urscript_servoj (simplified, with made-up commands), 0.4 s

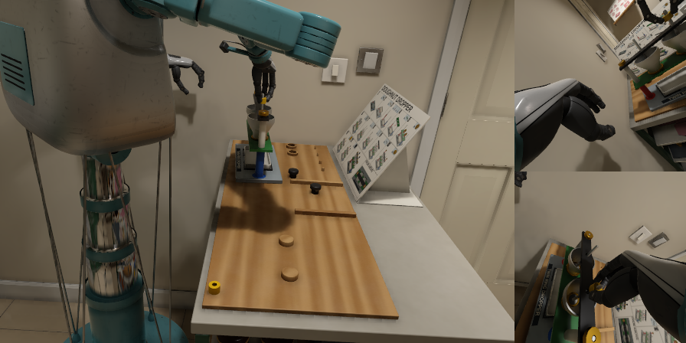R joints 70 48 -84 123 40 -72 65, 440 -144 246, 0 -1 -100, 97 26 0, 14, tips 15 33 124, 21 62 125, 5 62 125. L joints 4 43 -25 126 20 -44 23, 438 181 213, 38 -17 -91, -82 39 -42, 39, tips 15 -20 125, 21 -73 126, 4 -74 125. Torso joints 488. Base. Camera -442 -932 532, 68 61 -41, 69 -72 7
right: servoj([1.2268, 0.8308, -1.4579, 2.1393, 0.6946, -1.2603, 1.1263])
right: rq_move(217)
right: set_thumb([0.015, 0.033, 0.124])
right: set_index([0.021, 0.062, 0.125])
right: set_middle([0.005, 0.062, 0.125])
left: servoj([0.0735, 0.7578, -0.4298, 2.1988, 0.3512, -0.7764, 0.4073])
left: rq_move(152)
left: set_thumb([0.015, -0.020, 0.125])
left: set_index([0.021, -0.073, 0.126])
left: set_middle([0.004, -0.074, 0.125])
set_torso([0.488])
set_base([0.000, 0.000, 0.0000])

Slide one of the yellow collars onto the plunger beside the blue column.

right: servoj([1.2063, 0.8283, -1.4660, 2.1288, 0.6694, -1.2445, 1.1299])
right: rq_move(255)
right: set_thumb([0.015, 0.043, 0.122])
right: set_index([0.021, 0.058, 0.123])
right: set_middle([0.005, 0.056, 0.123])
left: rq_move(151)
left: set_index([0.021, -0.074, 0.125])
set_base([0.000, 0.000, 0.0001])
